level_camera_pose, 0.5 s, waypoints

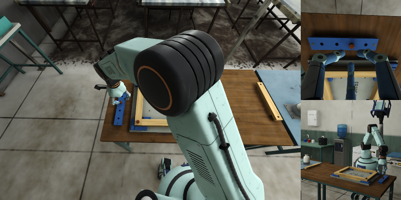R -171 583 331, -2 100 3, 49 -2 87, 34, tips 0 -25 146, 21 12 146, -21 12 146. Base. Camera 669, 0 88 48, 100 0 0
R457646333498600503549498587034t500500500i500500500m500500500 B500500500

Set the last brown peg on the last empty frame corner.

R454650334500600500549500587034
